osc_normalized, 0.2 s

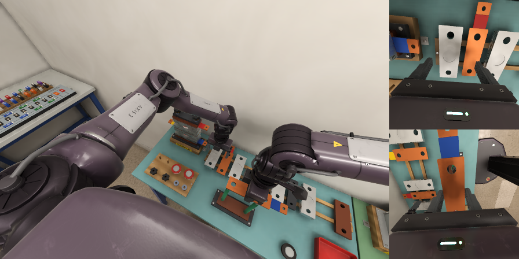R 353 -54 254, 0 0 -100, -100 -2 0, 48. L 546 127 86, 0 0 -100, -1 -100 0, 96. Base. Camera 125 38 778, 56 31 -77, 48 -88 0

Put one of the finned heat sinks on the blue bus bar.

[-0.015, 0.032, -0.008, 0.001, 0.000, -0.018, 0.32, 0.000, 0.000, 0.000, 0.000, 0.000, 0.000, -0.75, 0.000, 0.000, 0.000]
